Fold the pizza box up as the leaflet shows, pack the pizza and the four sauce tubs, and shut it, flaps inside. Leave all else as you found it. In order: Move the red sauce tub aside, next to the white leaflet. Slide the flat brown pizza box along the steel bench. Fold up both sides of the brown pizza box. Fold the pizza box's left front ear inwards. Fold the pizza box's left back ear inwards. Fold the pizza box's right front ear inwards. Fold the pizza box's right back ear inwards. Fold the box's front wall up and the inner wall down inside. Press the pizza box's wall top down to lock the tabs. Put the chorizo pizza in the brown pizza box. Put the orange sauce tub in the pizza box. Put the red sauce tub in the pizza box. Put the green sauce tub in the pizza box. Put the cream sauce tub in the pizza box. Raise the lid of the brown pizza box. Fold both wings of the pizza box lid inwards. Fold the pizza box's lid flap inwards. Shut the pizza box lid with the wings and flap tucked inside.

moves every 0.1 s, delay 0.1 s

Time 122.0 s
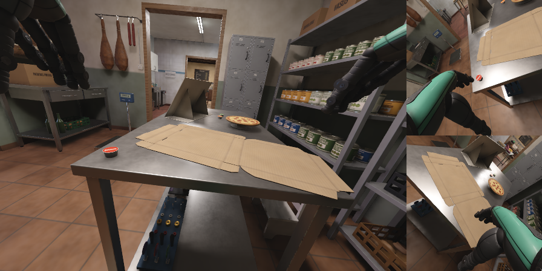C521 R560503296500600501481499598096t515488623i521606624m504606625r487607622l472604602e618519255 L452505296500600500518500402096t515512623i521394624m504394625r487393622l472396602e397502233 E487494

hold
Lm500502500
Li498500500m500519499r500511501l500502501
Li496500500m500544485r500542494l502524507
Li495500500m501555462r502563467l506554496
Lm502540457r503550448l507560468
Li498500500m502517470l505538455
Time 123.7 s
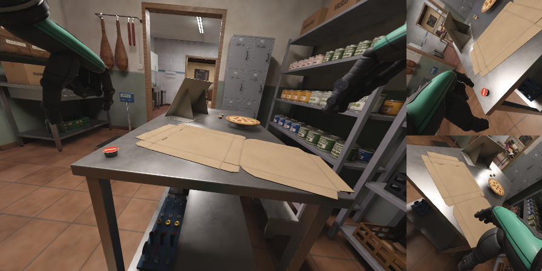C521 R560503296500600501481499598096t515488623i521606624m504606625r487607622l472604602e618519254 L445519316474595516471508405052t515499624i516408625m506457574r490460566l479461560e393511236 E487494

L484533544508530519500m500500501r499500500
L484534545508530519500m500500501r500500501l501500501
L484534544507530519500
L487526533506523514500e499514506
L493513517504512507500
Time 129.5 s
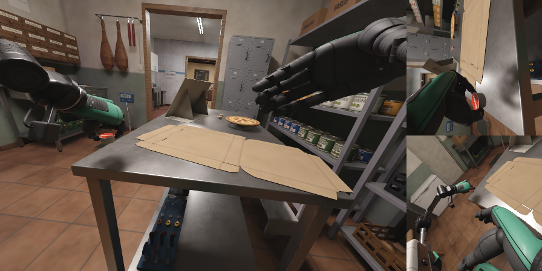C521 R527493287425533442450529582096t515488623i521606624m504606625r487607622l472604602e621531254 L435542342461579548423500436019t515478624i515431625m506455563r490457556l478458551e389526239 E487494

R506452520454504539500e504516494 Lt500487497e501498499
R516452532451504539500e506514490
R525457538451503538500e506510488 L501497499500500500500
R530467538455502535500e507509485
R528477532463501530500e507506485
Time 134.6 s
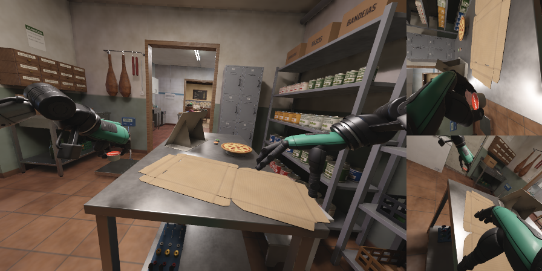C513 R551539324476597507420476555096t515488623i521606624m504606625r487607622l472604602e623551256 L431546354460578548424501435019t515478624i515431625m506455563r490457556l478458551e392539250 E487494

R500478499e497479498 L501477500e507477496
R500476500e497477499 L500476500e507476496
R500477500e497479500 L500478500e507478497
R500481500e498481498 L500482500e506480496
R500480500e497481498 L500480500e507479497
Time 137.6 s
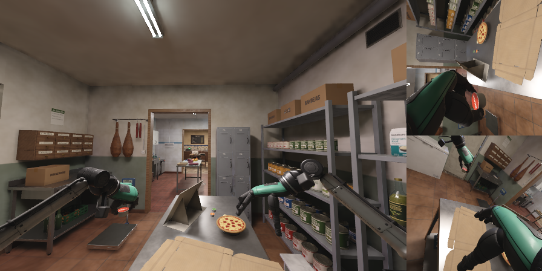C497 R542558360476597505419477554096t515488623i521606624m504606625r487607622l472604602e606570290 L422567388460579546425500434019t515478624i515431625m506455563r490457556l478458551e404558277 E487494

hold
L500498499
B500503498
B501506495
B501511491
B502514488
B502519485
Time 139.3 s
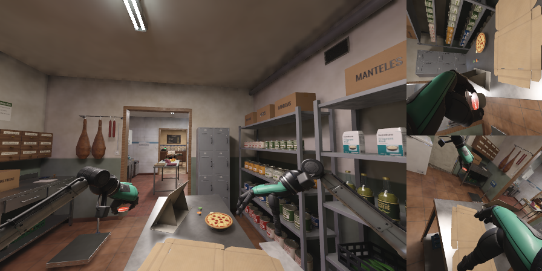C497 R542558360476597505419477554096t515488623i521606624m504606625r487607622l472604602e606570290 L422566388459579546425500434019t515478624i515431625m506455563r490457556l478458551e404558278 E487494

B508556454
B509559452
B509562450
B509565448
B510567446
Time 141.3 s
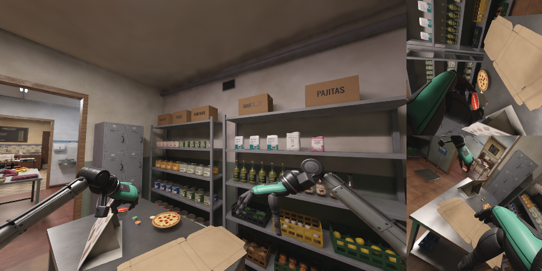C497 R542558360476597505419477554096t515488623i521606624m504606625r487607622l472604602e606570290 L422566388459579546425500434019t515478624i515431625m506455563r490457556l478458551e404558278 E487494

B512576439
B511574439
B511573440
B511572442
B511571443
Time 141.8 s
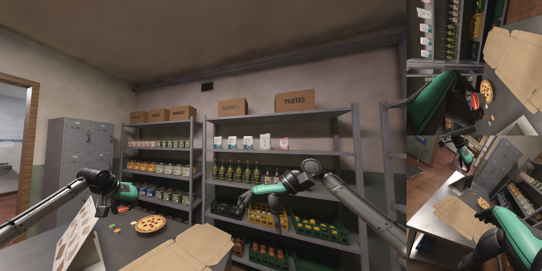C497 R542558360476597505419477554096t515488623i521606624m504606625r487607622l472604602e606570290 L422566388460579546425500434019t515477624i515431625m506455563r490457556l478458551e404558278 E487494

B510568444
B510566446
B510564449
B509562450
R500500501 B508559452
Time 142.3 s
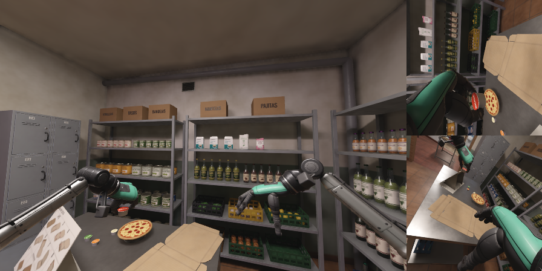C497 R542558360476597505419477554096t515488623i521606624m504606625r487607622l472604602e606570290 L422566388459579546425500434019t515477624i515431625m506455563r490457556l478458551e404558278 E487494

B508556454
B508554457
B507551459
B506547462
B506544465
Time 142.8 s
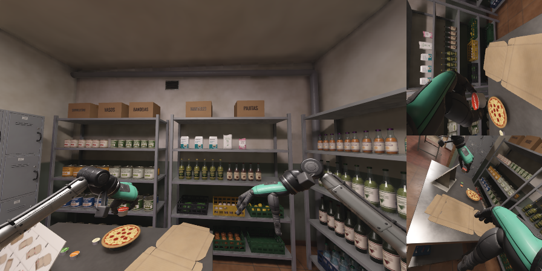C497 R542558360476597505419477554096t515488623i521606624m504606625r487607622l472604602e606570290 L422566388460579546425500434019t515477624i515431625m506455563r490457556l478458551e404558278 E487494

B505541468
B505537470
B504533473
B504530476
B503526479
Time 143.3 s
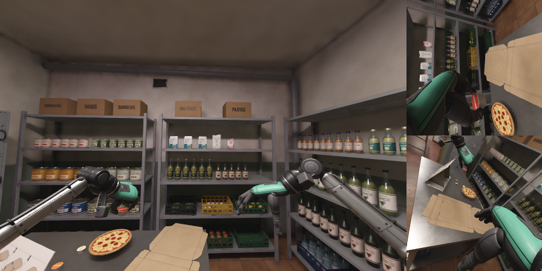C497 R542558360476597505419477554096t515488623i521606624m504606625r487607622l472604602e606570290 L422566388460579546425500434019t515477624i515431625m506455563r490457556l478458551e404558278 E487494

B502522482
B502518485
B501514489
B501510492
B500506495
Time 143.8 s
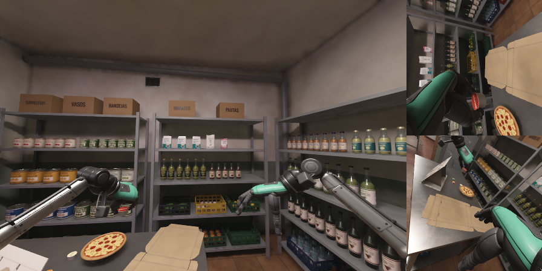C497 R542558360476597505419477554096t515488623i521606624m504606625r487607622l472604602e606570290 L422566388460579546425500434019t515477624i515431625m506455563r490457556l478458551e404558278 E487494

hold
hold
hold
E502504
E511523
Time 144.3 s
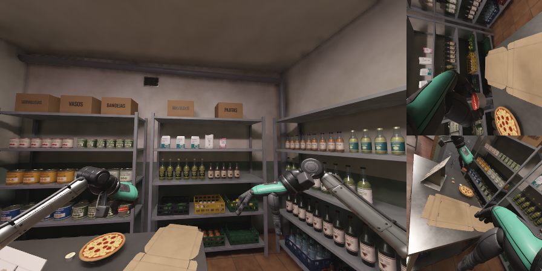C497 R542558360476597505419477554096t515488623i521606624m504606625r487607622l472604602e606570290 L422566388459579546425500434019t515477624i515431625m506455563r490457556l478458551e404558277 E487494

E526555
E543590
E555616
E559625
E554615
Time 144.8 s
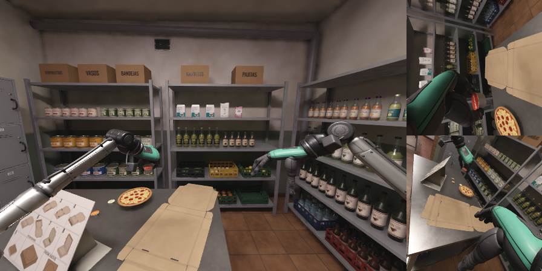C513 R560551351477597508427477565096t515488623i521606624m504606625r487607622l472604602e613563273 L444560396466579552416500445019t515477624i515431625m506455563r490457556l478458551e412552289 E495510

E541587
hold
hold
hold
hold
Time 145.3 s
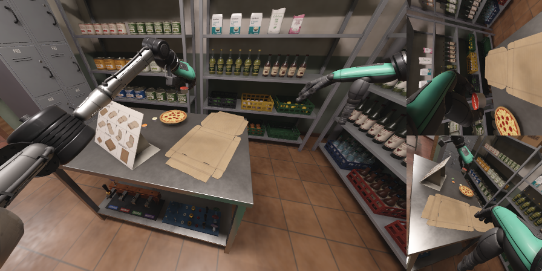C538 R584542338479597513442477578096t515488623i521606624m504606625r487607622l472604602e620554250 L480550405477579557407500463019t515477624i515431625m506455563r490457556l478458551e426542306 E507535

hold
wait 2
B502501498
B508504492
B518507484
B526510476
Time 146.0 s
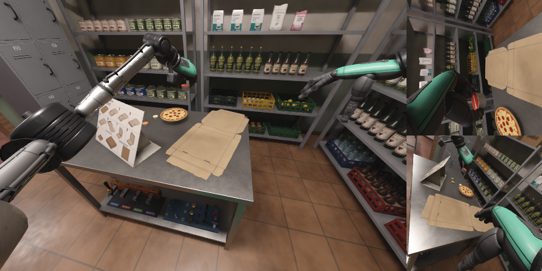C538 R584541337479597513442477578096t515488623i521606624m504606625r487607622l472604602e620553251 L481549405478579558407500464019t515477624i515431625m506455563r490457556l478458551e426542308 E507535

B530512473
B528512475
B522509481
B512505489
hold
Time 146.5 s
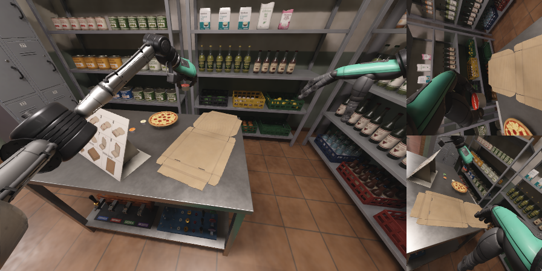C539 R584542337479597512442478579096t515488623i521606624m504606625r487607622l472604602e621553248 L481551405478579557407500464019t515477624i515431625m506455563r490457556l478458551e427542305 E507536

hold
hold
hold
hold
hold
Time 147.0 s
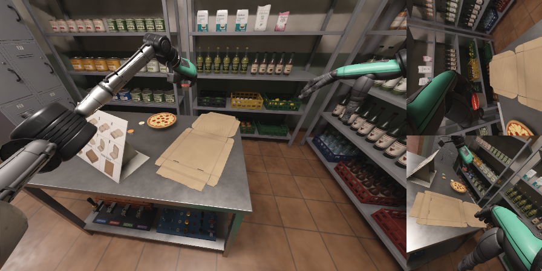C538 R584541337479597513442477578096t515488623i521606624m504606625r487607622l472604602e620553251 L481549405478579558407500464019t515477624i515431625m506455563r490457556l478458551e426542308 E507535

hold
hold
hold
hold
Ri501500500r500487501l500497502
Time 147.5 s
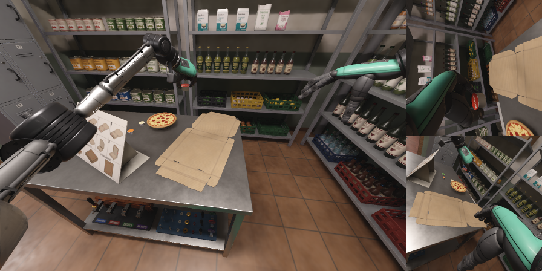C538 R584541337479597513442477578096t515488623i521606624m504606625r487607622l472604602e620553250 L481550405478579557407500464019t515477624i515431625m506455563r490457556l478458551e426542307 E507535

Ri502500500m501500500r500460494l502476507
Ri502500500m502500500r502440468l506444494
Rm502500500r503450451l507440465
Rr503477455l504464454
Rl501492468
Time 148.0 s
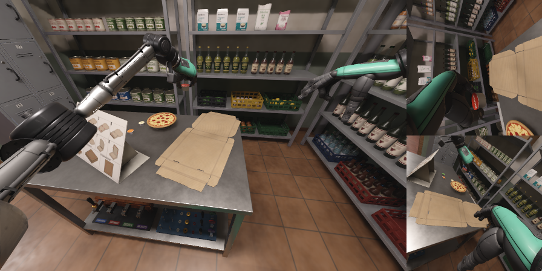C538 R584541337479597513442477578096t515488623i523606624m506606625r489544591l477547595e620553250 L481550405478579557407500464019t515477624i515431625m506455563r490457556l478458551e426542307 E507535

Rl500501486
Rt500501500i500497501m500499500r500500497l501501494 L499501500
R496512495501497501500t500506501i500490501m500493500 L490513489
R491529488502493502500t500511501i500486501m500488500 L478530475
R486541482502490502500t500514501i501488500m500488500 L468543464
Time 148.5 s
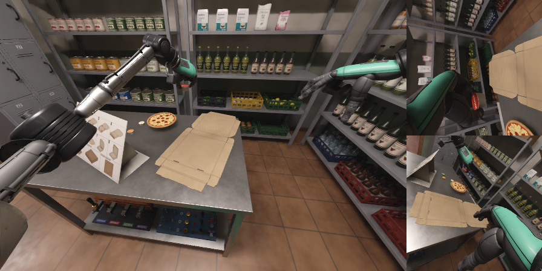C538 R584543337479597513441477578096t515490623i523601625m506604625r490540567l479539560e620554249 L480551404478579557407500464019t515477624i515431625m506455563r490457556l478458551e424543306 E507535

R484543481503489502500t500513500i501489500m500488500 L464546461
R485543481503488502500t500512500i500489500m500488500 L464547461
R486544482503488503500t500513500i500489500m500488500 L466548461
R487544482502489503500t500512500i500491500m500488500 L467548461
R487544482502489503500t500504500i500495500m500495500 L466548461
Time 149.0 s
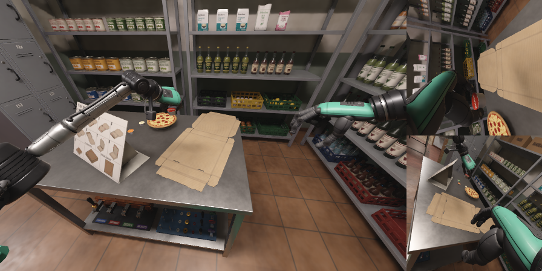C538 R577564329473595514429471564057t515510624i524581626m506584625r490540566l479539559e623562235 L463574386478578558407500464019t515477624i515431625m506455563r490457556l478458551e399557290 E507535

R486544482502489502500t500502500i500497500m500495500 L465548461e461495453
R485544482503488502500t500499500m500499500 L465547461
R486544482503488502500t500505499i500496499m500497499r500500498l500500499 L466547461
R487543482503489503500t500502500i500499500m500499500r500500499l500500501 L467548462
R487543483502489503500t500503500i500499500m500498500l500499500 L467547462
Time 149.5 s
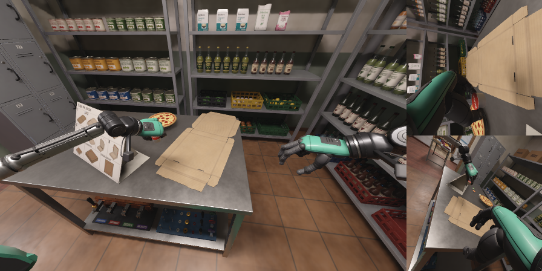C538 R570586320467594512419465548043t515517624i524574625m506576625r490540566l479539559e620570226 L446597366478579558407500464019t515477624i515431625m506455563r490457556l478458551e381555268 E507535

R487543483502489503500t500500501i500502500m500500501r500500501l500500501 L467547462500500500500
R486544483503489502500i500501500 L466547462
R486544482503489502500 L466548462
R488537485502491502500e492512494 L473541469
R491528489501493501500 L482533478
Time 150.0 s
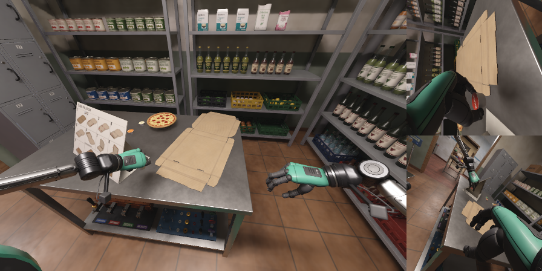C538 R563609311461592510413460530041t515518625i524575625m506575626r490540566l479539560e614580220 L430621347478578558407500464019t515477624i515431625m506455563r490457556l478458551e373543253 E507535

R494522492501494501500t500500499 L488526486
R494521492502494501500 L489525487
R493525490502494501500 L491523490
R490534486502492502500 L496520494
R490531487502492502500 L499514498
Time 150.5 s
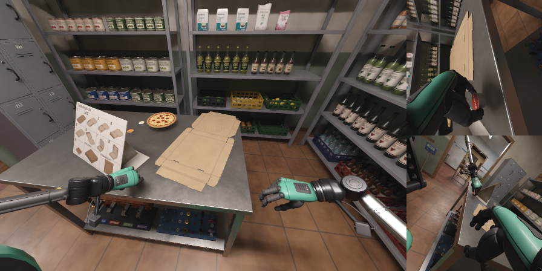C538 R558622306458591508411458519041t515519624i524575625m506575626r490540566l479539560e611584219 L422635339478579557407500464019t515477624i515431625m506455563r490457556l478458551e373543251 E507535

R494518493
hold
R500500500 Lt502489498i502513497
hold
Lt502492499i502510498
Lt500497500i500503500
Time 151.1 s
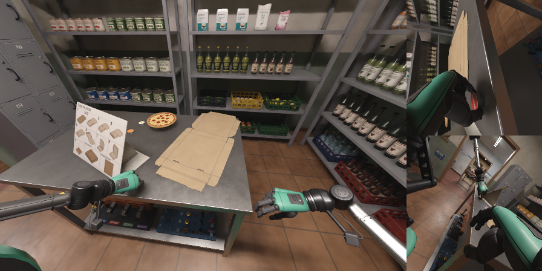C538 R556630303457590507411456512041t515518624i524575625m506575626r490540566l479539560e608587219 L422638338478579557407500464019t514478624i515431625m506455563r490457556l478458551e373545251 E507535

Lt499500500i500499500
Lt500501500i500499500
Lt500501500i500498500
Lt500502500i500498500
Lt501506500i500494500m500500502r500501501l500501501
L500500500501501500500t501510500i500489500m500501506r500501502l500500503
Lm500502507r500502506l501502505
L500500500500500500500m500501507r500501504l500501503
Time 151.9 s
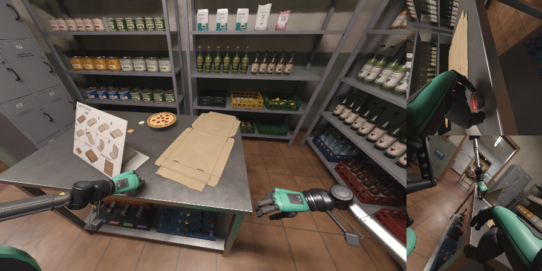C538 R556630303457590507411456512041t515518624i524575625m506575626r490540566l479539560e608587219 L422639338478578558406500465033t514486624i515421625m506456567r490458558l478459553e373545251 E507535

Lm500500505l501502503
Lm500499504r500500502l501501503
hold
Lm500500501r500500502
L500498500r500500502l500500502
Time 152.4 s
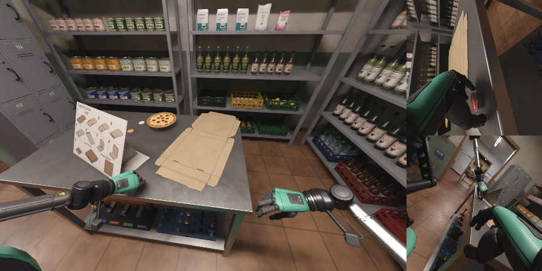C538 R556630303457590507411456512041t515518624i524575625m506575626r490540566l479539560e608587219 L422639338478579558406500465037t515490624i515418625m506456574r490459563l479461558e373545251 E507535

L500491500r500500502
L500481500r500500502l500500501
L502470502
L505464504499500499500r500501501
L512467509498500498500
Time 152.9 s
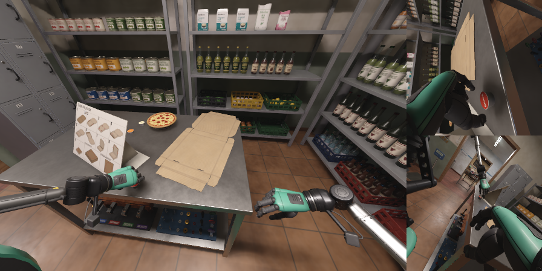C538 R556630303457590507411456512041t515518624i524575625m506575626r490540566l479539560e608587219 L423630339478579558406500465037t515490624i515418625m506456574r490459566l479461560e373540250 E507535

L519475514497500497500
L526481520496500497500
L533481526495500496500e505541510
L541481531494500494500e511556516
L549485536491501490500
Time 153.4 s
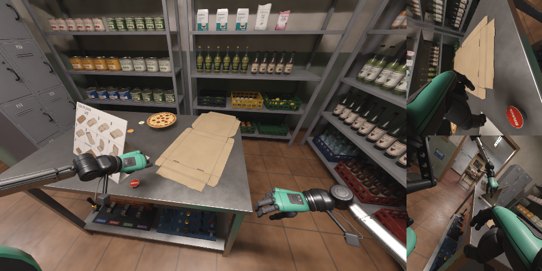C538 R556630303457590507411456512041t515518624i524575625m506575626r490540566l479539560e608588219 L435619348482583553407503464037t515490624i515418625m506456574r490460566l479461560e374545252 E507535

L552496538487501487500
L552509538483501483500
L551522536479500480500
L547533533477500478500
L541535528478500479500
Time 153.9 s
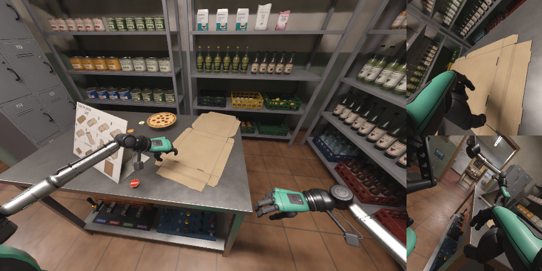C538 R556630303457590507411456512041t515518624i524575625m506575626r490540566l479539560e608587218 L460622365506596527409517462037t515490624i515418625m506456574r490460566l479461560e391574271 E507535

L525524516486500486500
L509510506
hold
L498500499
hold
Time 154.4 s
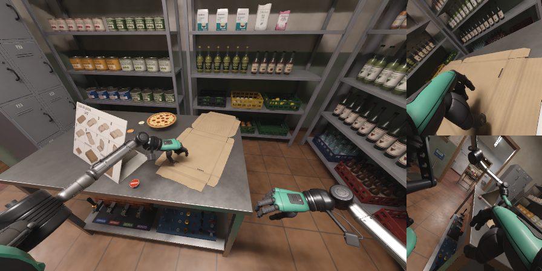C538 R556630303457590507411456512041t515518624i524575625m506575626r490540566l479539560e608587219 L470630371522597511412525458037t515490624i515418625m506456574r490460566l479461560e407582281 E507535

hold
hold
hold
L499500500
hold
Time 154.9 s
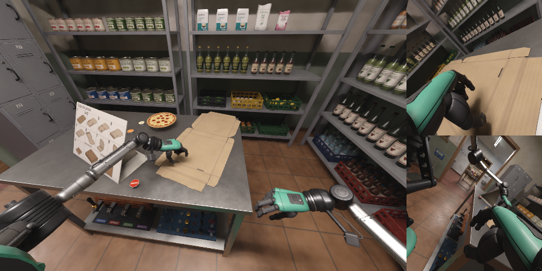C538 R556630303457590507411456512041t515518624i524575625m506575626r490540566l479539560e608587218 L470630370522597511413524458037t515490624i515418625m506456574r490460566l479461560e407582281 E507535

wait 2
Lt507497501i501495500m500500502
Lt534479498i502478497m499499518r500501508l500500502
L500500500t552456484i506460488m497467547r498488538l499499518
Lt546436466i508454478m497414540r493443553l491474541
Lt514431455i509463477m499396506r493400523l482430532
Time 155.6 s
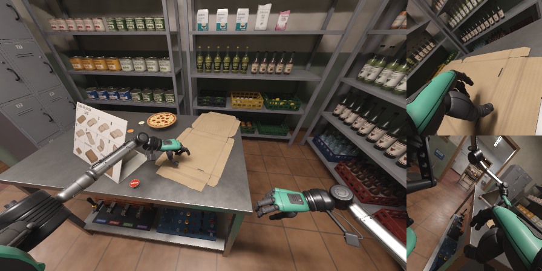C538 R556630303457590507411456512041t515518624i524575625m506575626r490540566l479539560e608587219 L469631371522597511413524458031t549470622i517395622m505453598r490461580l478462565e407582281 E507535

Lt487447464i506480484m501425480r495411492l483423507
Lt482471480i504492492l487448486
Lt489491495i501499499m501493492r500487489l498479485
Lt495498500i501497496r500495495l500492492
L500511500m500499498l501496496
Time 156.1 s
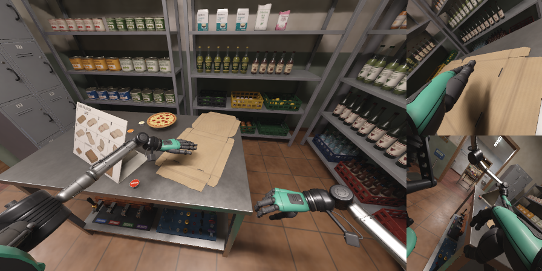C538 R556630303457590507411456512041t515518624i524575625m506575626r490540566l479539560e608587219 L469631371522597511413524458028t558397574i526360601m504348604r483358600l459381589e407582281 E507535

L499528499i500500499
L499543499i500501500
L499547499i500501500
L500541500500500500500i500496494
L500533499
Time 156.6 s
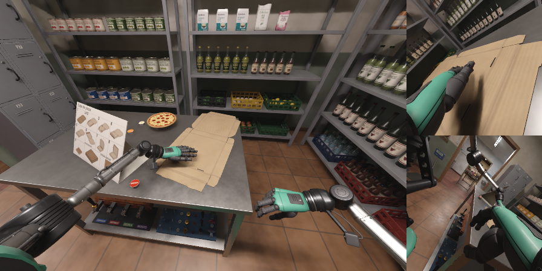C538 R556630303457590507411456512041t515518624i524575625m506575626r490540566l479539560e608587219 L469645371522597511413524458027t555396575i526362604m504347602r483355597l460377585e412586281 E507535

L504521491500499500500
L510512477500497501500
L515508465499496502500i502500499r500501501
L517506460499496503500e474502474
L518506459498496503500i504504503m502503504
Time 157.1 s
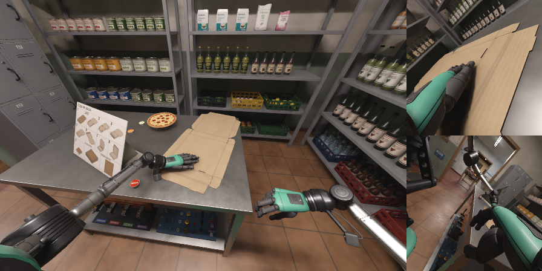C538 R556630303457590507411456512041t515518624i524575625m506575626r490540566l479539560e608588219 L472653364523596513415527455031t555396575i524355596m503344598r482354596l460377585e412590275 E507535

L518506459498497503500i505501500r501502503
L519506459498497502500i505504503m502504505r501503503
L519507458498497502500i506502500m503505506
L519507458498497503500i505504503m503506507r501503504
L518506459498497503500i504503500m503506507
